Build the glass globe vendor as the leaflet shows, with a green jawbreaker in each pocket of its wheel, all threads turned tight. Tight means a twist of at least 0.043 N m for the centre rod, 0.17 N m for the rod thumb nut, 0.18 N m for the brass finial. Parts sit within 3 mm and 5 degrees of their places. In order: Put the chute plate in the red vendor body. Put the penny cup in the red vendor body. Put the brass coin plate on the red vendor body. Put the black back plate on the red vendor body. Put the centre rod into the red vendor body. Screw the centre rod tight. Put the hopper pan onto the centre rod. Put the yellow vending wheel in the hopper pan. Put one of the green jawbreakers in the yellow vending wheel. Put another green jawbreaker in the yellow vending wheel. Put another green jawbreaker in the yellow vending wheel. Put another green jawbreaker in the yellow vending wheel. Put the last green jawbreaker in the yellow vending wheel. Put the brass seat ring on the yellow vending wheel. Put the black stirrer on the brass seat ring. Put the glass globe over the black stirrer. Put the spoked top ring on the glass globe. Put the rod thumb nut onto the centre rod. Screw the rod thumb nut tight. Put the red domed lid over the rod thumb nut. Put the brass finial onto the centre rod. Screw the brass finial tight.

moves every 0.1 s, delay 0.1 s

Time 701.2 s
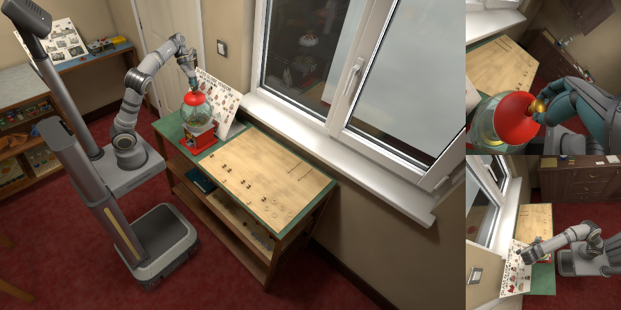C547 R451685532500600500547500412023t508521604i521556605m505556605e406646482

Rt501499500i500502500m500502500
Rt501498500i500503500m500503500
Rt501495500i500505500m500506500
Rt502495500m500505500
Rt503497501m500503500
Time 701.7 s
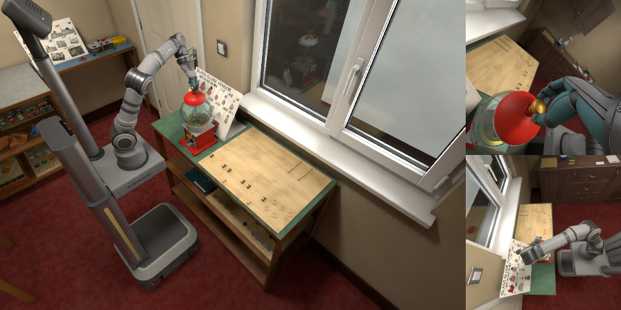C547 R451685532500600500547500412030t509518604i521560605m505561605e406647482

hold
R501500500500496500500t502500500i499501500
R501500500501479500500
R501499500501458501500
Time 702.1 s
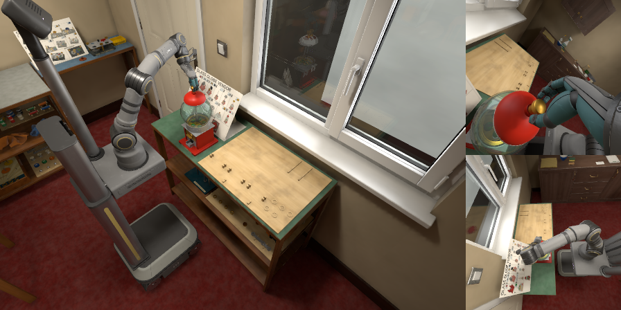C547 R451685532500600500549500413034t512516605i520562605m505563605e405646481

R500499499500442500500
R499499499500434500500
R499500499499431500500
R500500500500434499500t500502500i500498500m500497499
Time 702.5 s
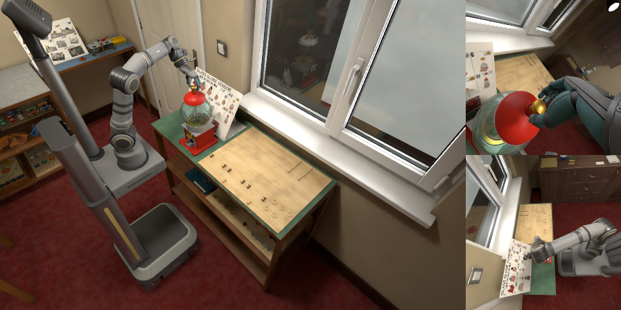C547 R450685532498600500594502465034t513516604i520563605m505563605e386638471

R502499500500452498500t500505500i500496500m500495499
Rm500495500
R503498500501488498500t500504500i500496500m500496500
Rt500504500i500496500m500496500
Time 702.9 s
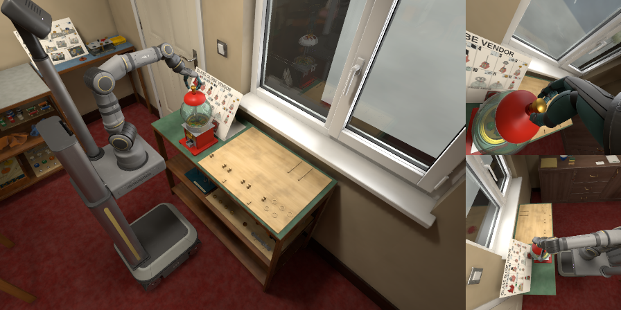C547 R451685532499600499600501505026t513520604i520559605m505558605e373638469

R501499500501499500500t500501500i500496500m500495500
Rt500499500i500496500m500501500
Rt500505499i500499500m500498499
Rt501515496i499496498m500494497
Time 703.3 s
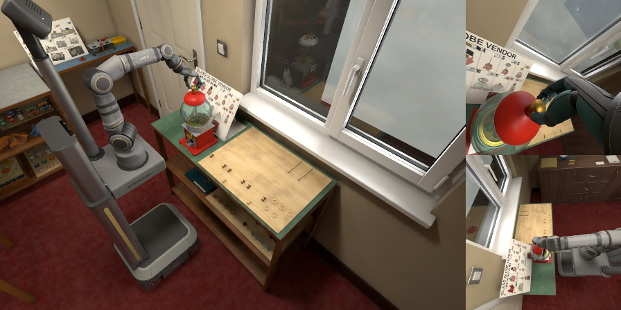C547 R451685532500600500600500507021t513522604i520556605m505556605e372638469

Rt502522493i499492497m500490496
R501500500500502500500t502522493i499490497m499489496
R501500500500513500500
R501500500500525500500
R502500500500535500500t503521493m500489496
